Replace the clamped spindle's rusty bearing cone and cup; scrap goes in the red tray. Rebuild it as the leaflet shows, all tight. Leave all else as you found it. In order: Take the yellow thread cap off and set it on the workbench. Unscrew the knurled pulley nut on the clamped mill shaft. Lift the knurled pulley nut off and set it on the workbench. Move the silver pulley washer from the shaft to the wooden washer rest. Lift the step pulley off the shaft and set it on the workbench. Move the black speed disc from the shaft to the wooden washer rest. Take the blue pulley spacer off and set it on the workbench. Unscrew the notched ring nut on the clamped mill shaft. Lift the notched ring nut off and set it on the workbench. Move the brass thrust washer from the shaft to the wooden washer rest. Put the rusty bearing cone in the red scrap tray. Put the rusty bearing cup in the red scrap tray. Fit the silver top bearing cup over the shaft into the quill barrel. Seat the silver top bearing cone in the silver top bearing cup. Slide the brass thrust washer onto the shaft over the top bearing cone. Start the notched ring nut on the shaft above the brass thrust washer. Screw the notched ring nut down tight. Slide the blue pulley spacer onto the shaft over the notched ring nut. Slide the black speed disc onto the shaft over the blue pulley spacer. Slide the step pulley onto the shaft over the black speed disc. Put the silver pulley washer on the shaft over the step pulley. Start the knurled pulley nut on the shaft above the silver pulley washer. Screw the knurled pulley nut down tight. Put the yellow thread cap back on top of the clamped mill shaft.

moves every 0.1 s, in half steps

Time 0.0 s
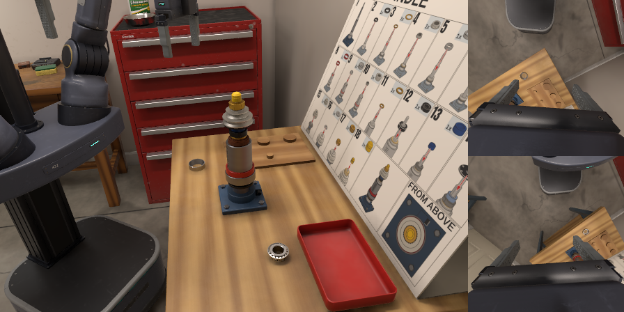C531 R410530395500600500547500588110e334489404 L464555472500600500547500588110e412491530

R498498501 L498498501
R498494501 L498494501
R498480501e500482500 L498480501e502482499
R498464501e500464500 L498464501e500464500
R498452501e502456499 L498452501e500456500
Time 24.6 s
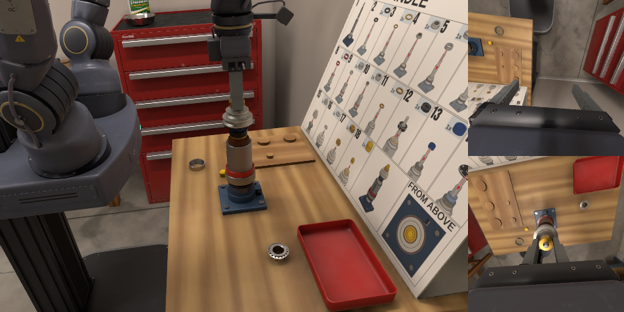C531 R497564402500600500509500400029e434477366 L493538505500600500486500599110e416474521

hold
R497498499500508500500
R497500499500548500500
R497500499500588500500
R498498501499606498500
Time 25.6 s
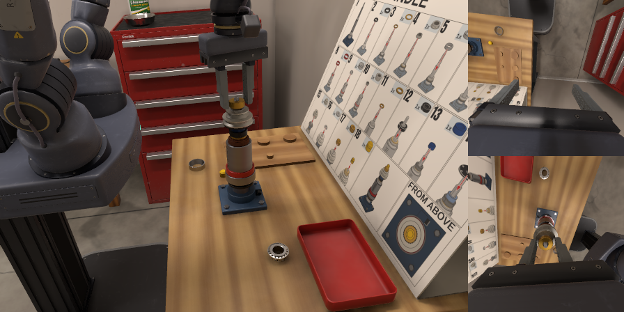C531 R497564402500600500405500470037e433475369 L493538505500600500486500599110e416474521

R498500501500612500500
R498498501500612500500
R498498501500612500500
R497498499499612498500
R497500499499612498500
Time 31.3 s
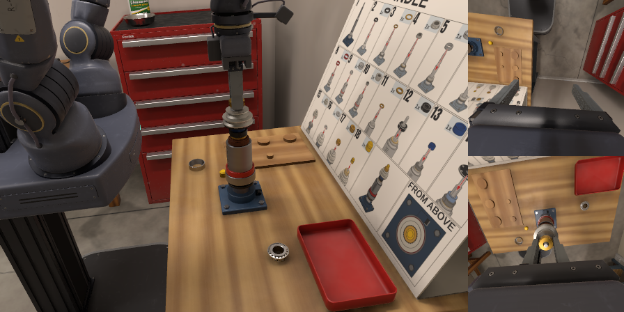C531 R497564402500600500511500401028e434476366 L493538505500600500486500599110e416474521

hold
hold
hold
R497498499500508500500
R497498499499546498500
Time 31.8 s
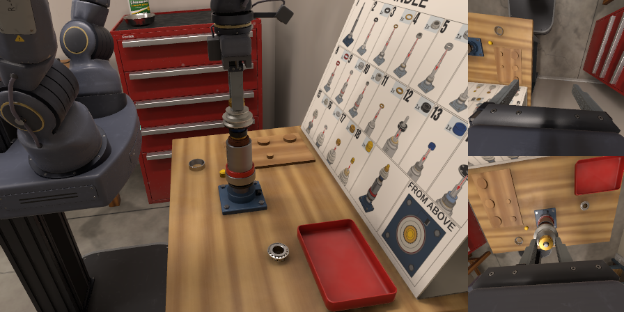C531 R497564402500600500510500400036e434476366 L493538505500600500486500599110e416474521

R498498501499586498500
R498500501500604500500
R498500501500610500500
R498498501500610500500
R497498499500610500500
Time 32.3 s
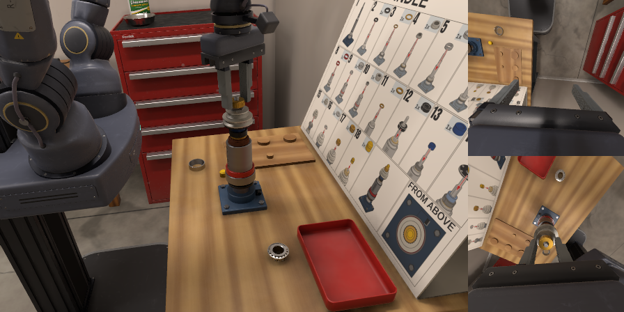C531 R497564402500600500420500440036e433475368 L493538505500600500486500599110e416474521

R497498499500610500500
R498500501500610500500
R498500501500612500500
R498498501500610500500
R497498499500610500500
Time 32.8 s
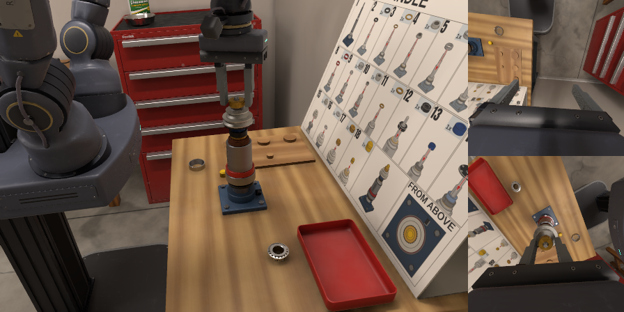C531 R497564402500600500404500528036e432475370 L493538505500600500486500599110e416474521

R497498499499608498500
R498500501500610500500
R498498501500608500500
R498498501500610500500
R497498499500608500500
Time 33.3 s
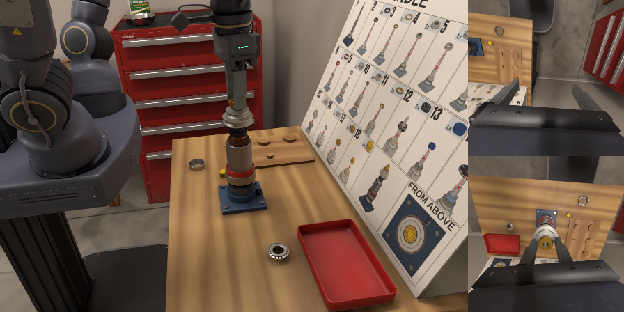C531 R497564402500600500472500596036e432474372 L493538505500600500486500599110e416474521

R497500499500610500500
R498500501500610500500
R498500501500608500500
R498498501500610500500
R498498501500608500500
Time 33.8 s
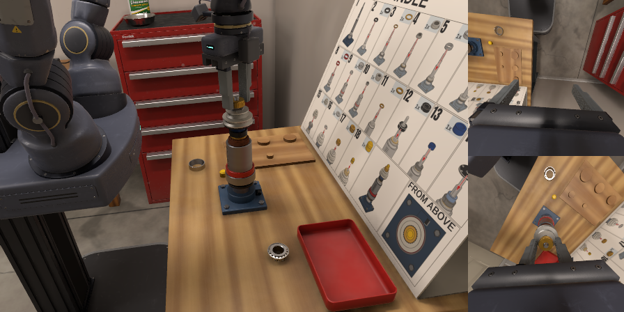C531 R497564402500600500575500566036e431473374 L493538505500600500486500599110e416474521

R497498499499610498500
R497498499499608498500
R498498501500610500500
R498500501500608500500
R497500499500610500500
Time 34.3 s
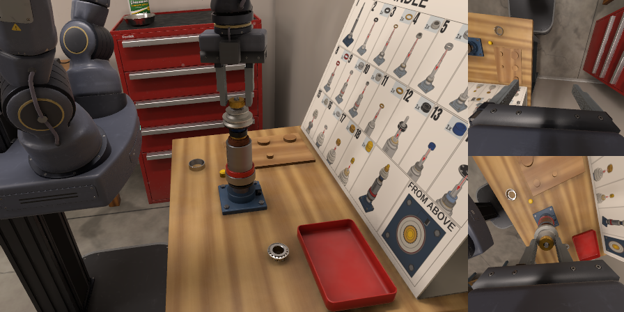C531 R497564402500600500596500472036e431472376 L493538505500600500486500599110e416474521

R497498499499610498500e500500500
R498498501499602498500
R500498500500566500500
R498500501
hold
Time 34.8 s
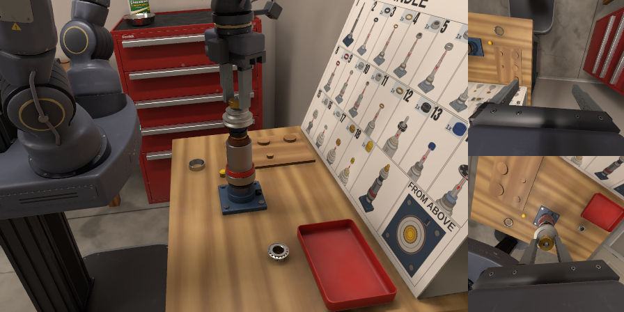C531 R497564402500600500564500423036e431472376 L493538505500600500486500599110e416474521

R497498499500500500463
hold
hold
hold
hold
hold
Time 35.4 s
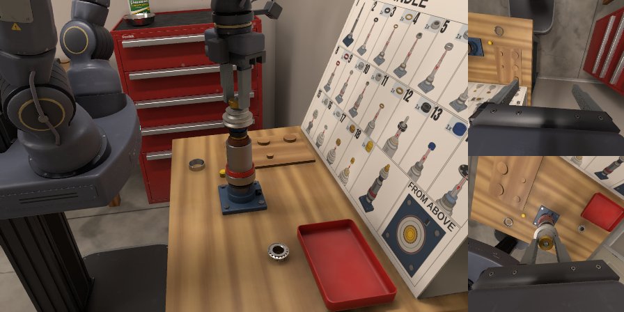C531 R497564402500600500563500423029e431472376 L493538505500600500486500599110e416474521

hold
hold
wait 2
R498498501500454500500
R498498501500410500500
R498498501502394499500
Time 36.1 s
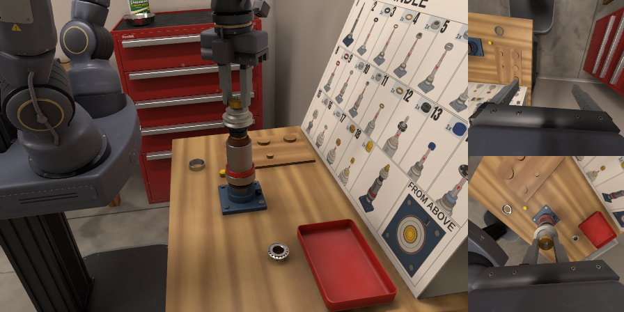C531 R497564402500600500590500456029e431473376 L493538505500600500486500599110e416474521

R498498501502390499500
R498498501500390500500
R496498501500390500500
R496498501500392500500
R496498501500390500500
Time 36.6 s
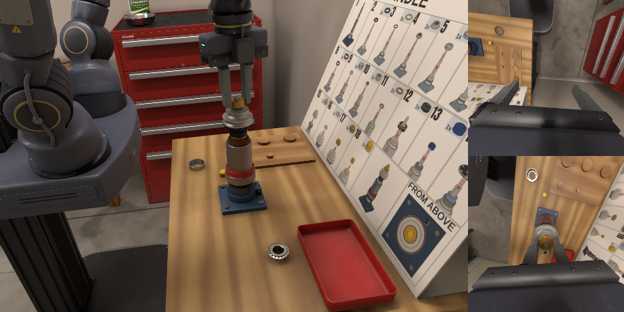C531 R497564402500600500585500553029e431473374 L493538505500600500486500599110e416474521

R496498501500390500500
R496498501500388500500
R496498501500388500500
R496498501501390502500
R496498501501390502500
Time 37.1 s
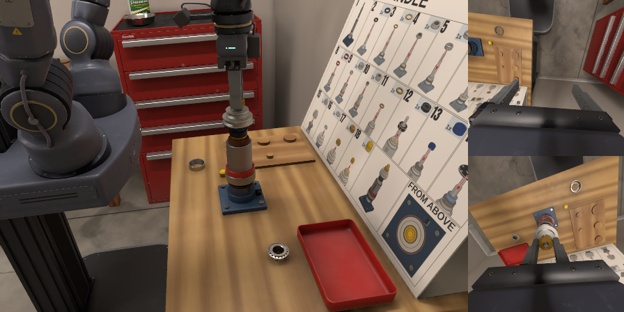C531 R497563402500600500498500600029e432474372 L493538505500600500486500599110e416474521

R496498500500392500500
R496498500500392500500
R496498500500390500500
R496498500500390500500
R496498500498392501500
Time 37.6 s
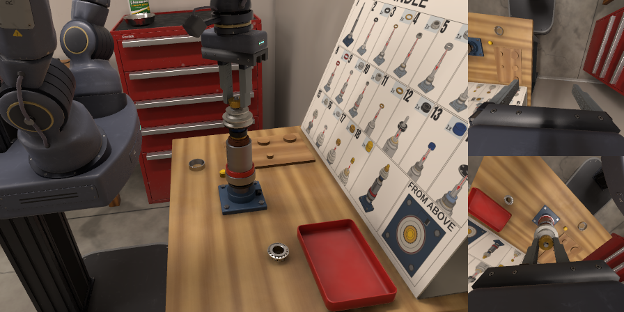C531 R497563402500600500419500559029e432474370 L493538505500600500486500599110e416474521

R496498500498392501500
R497498499500392500500
R497498499500390500500
R497498499500392500500
R497498499500390500500
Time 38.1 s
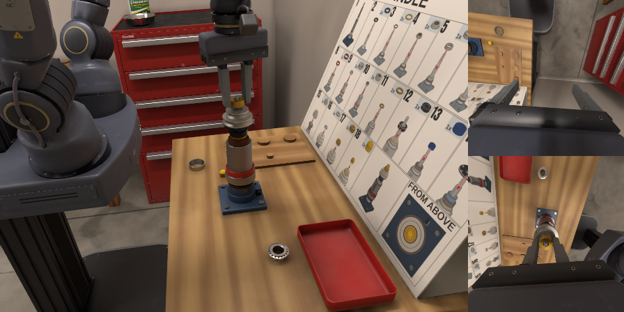C531 R497563402500600500407500463029e432475369 L493538505500600500486500599110e416474521

R497498499500390500500
R497498499500390500500
R497498499500392500500
R498498501500392500500
R498498501500398500510
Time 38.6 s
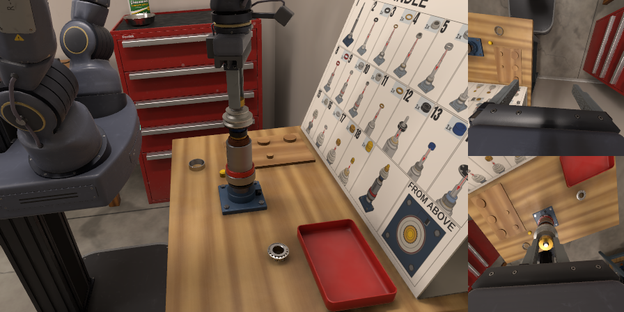C531 R497563402500600500483500402029e433476367 L493538505500600500486500599110e416474521

R498498501500436500508
R498498501500478500500
R498500501500496500500
R497500499500508500500
R497498499500546500500
